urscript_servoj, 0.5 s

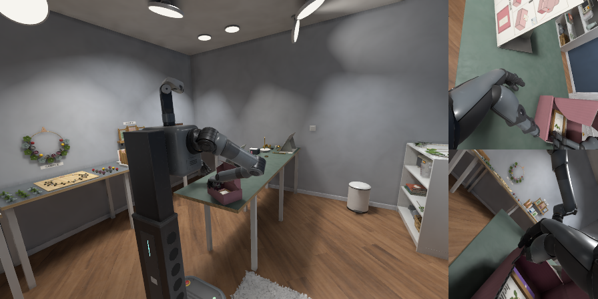R joints 38 47 -80 108 58 -7 -24, 450 77 70, 23 39 -89, 6 91 41, 0, tips 13 52 119, 25 61 122, 6 57 127, -13 55 121. L joints 57 53 -67 54 133 -64 25, 627 259 152, -43 -83 -36, -75 10 65, 92, tips 17 8 123, 28 -100 124, 6 -101 124, -17 -101 121. Torso joints 758. Base. Camera -640 -726 649, 83 52 -20, 52 -85 -4
servoj([0.6667, 0.8178, -1.3964, 1.8780, 1.0182, -0.1164, -0.4143]) # right
rq_move(255) # right
set_thumb([0.013, 0.052, 0.119]) # right
set_index([0.025, 0.061, 0.122]) # right
set_middle([0.006, 0.057, 0.127]) # right
set_ring([-0.013, 0.055, 0.121]) # right
servoj([1.0005, 0.9332, -1.1741, 0.9390, 2.3291, -1.1248, 0.4299]) # left
rq_move(10) # left
set_thumb([0.017, 0.008, 0.123]) # left
set_index([0.028, -0.100, 0.124]) # left
set_middle([0.006, -0.101, 0.124]) # left
set_ring([-0.017, -0.101, 0.121]) # left
set_torso([0.758])
set_base([0.000, 0.000, 0.0000])

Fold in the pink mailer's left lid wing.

servoj([0.9569, 0.8382, -1.6907, 1.8798, 1.2062, 0.0590, -0.5033]) # right
set_thumb([0.022, 0.078, 0.104]) # right
set_index([0.024, 0.051, 0.119]) # right
set_middle([0.006, 0.039, 0.117]) # right
set_ring([-0.013, 0.054, 0.121]) # right
servoj([1.0003, 0.9320, -1.1734, 0.9359, 2.3291, -1.1258, 0.4280]) # left
rq_move(11) # left
set_thumb([0.017, 0.008, 0.124]) # left
set_index([0.029, -0.101, 0.124]) # left
set_base([0.000, 0.000, -0.0001])
